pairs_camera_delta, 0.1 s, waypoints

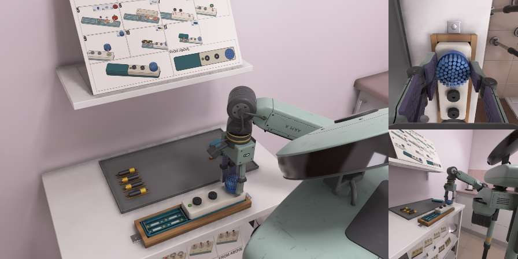R 110 143 1001, -2 83 55, 45 50 -74, 46. Base. Camera 1611, 1 -83 -55

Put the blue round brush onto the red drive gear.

position x=+0 y=+1 z=+1 rotation rx=-0.1 ry=+0.0 rz=-0.1 grip=+7 | base forward=+0 left=+0 turn_left=+0.0
